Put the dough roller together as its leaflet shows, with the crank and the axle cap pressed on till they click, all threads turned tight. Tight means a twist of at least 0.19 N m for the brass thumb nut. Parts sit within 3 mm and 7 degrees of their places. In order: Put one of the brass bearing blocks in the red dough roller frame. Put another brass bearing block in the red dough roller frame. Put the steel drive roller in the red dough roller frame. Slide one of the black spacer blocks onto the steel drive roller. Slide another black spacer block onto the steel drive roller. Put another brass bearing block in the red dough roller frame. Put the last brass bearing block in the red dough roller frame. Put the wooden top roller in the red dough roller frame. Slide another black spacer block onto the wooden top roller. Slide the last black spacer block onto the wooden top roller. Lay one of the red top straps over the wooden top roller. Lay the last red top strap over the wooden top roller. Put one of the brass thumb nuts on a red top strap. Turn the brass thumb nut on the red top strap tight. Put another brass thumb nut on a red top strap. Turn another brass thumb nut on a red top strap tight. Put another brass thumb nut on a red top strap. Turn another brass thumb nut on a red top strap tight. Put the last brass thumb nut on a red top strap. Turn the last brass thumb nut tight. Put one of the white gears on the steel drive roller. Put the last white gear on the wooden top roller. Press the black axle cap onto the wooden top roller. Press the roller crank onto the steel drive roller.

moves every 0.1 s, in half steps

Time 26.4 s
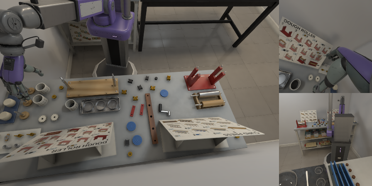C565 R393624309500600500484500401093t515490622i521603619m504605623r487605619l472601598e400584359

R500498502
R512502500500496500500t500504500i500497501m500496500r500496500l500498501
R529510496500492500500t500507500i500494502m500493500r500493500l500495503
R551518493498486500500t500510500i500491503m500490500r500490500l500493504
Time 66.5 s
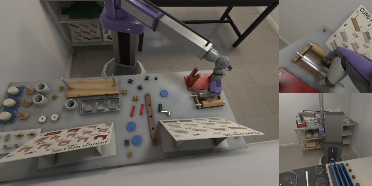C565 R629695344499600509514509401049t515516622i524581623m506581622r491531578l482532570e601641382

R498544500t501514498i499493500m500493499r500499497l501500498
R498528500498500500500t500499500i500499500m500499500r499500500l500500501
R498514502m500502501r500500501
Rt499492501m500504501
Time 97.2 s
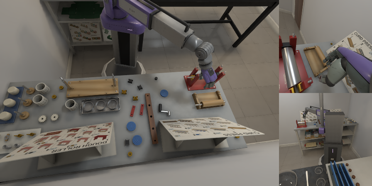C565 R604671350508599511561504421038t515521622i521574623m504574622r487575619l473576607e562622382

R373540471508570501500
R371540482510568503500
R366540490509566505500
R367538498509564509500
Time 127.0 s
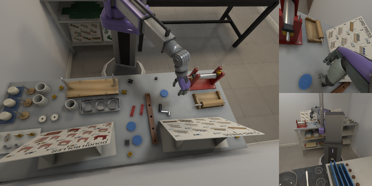C565 R562679340477597504574520435038t515521622i521574623m504574623r487575620l472576607e539624374

R366526480495536509500
R363524485492536511500
R362522491492536511500
R359520497492536511500
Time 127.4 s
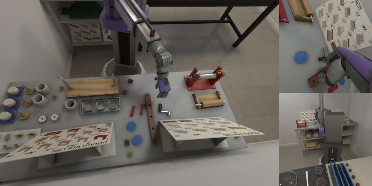C565 R537683338473596506556521420038t515521622i521574623m504574623r487575620l472576607e520629377

R361518501490536511500
R362516507490536511500
R363516514491536509500
R366516518491536509500
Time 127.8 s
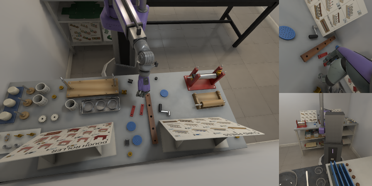C565 R505688340470595508529517406038t515521622i521574623m504574623r487575620l472576607e502633383

R374516521491534509500
R390518523491528509500
R410522522493522509500
R433524519495518507500
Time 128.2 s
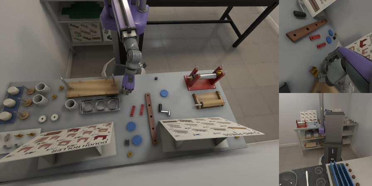C565 R483692344466594509509513401038t515521622i521574623m504574623r487575620l472576607e489637391

R458526512497512504500
R477522507498506502500
hold
R497502504500500502500
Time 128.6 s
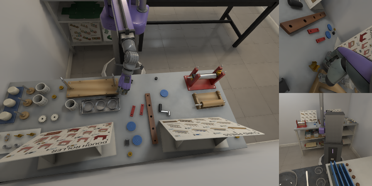C565 R479696346466593509505512401038t515521622i521574623m504574623r487575620l472576607e485641392

R500498502
hold
R498500500t500502500i500498500m500498500r500498500l500498500
R502514500500504500500t500504499m501499500r500497500
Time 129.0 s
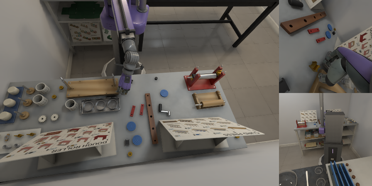C565 R479696346465593510505512401036t515522622i521573623m504574623r487574620l472575608e486641392

R508530501500508500500t501513497i500494499m501496499
R508542501500508500500t500501500i500499500m500499500
R504544501500506500500m500499500
R500536500
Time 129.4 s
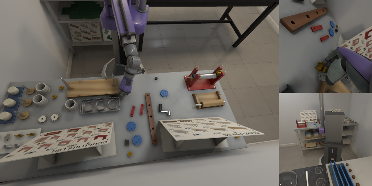C565 R481705345465593512499512401031t515525622i521571623m504572623r487572620l472574607e488648391

R500526502
R498512502
R498504502t500499500
hold
hold
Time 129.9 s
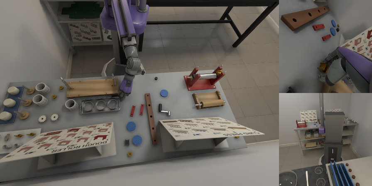C565 R481707345466593511499512401033t515524622i521571623m504572623r487572620l472574607e488651391

Rt500503500i500497500m500497500r500496500l500494500
Rt500505500i500495500m500496500r500495500l500493500
Rm500496500r500495500
Rt500504500i501495500m500496500r500496500
